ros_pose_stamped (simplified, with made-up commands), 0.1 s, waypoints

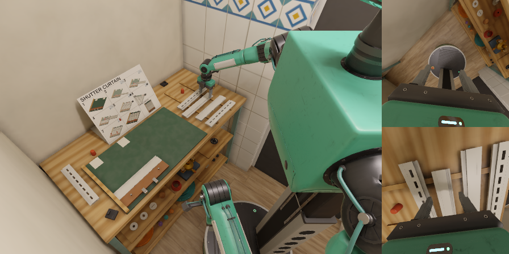R 284 -753 64, -1 1 -100, -77 63 1, 67. L 303 80 167, 0 0 -100, 0 -100 0, 74. Base. Camera 377 347 980, 0 -66 -75, -100 0 0
right_pose: {position: {x: 0.2843, y: -0.7530, z: 0.0641}, orientation: {x: 0.429, y: -0.904, z: -0.006, w: 0.002}}
right_gripper: {position: 0.0675}
left_pose: {position: {x: 0.3032, y: 0.0802, z: 0.1672}, orientation: {x: -1.000, y: -0.001, z: -0.002, w: 0.002}}
left_gripper: {position: 0.0739}
base: {forward: 0.0000, left: 0.0000, turn_left: 0.000}

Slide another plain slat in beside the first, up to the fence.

right_pose: {position: {x: 0.2846, y: -0.7528, z: 0.0612}, orientation: {x: 0.424, y: -0.906, z: -0.005, w: 0.002}}
left_pose: {position: {x: 0.3033, y: 0.0807, z: 0.1671}, orientation: {x: -1.000, y: 0.000, z: 0.000, w: 0.000}}
base: {forward: -0.0003, left: 0.0005, turn_left: 0.001}
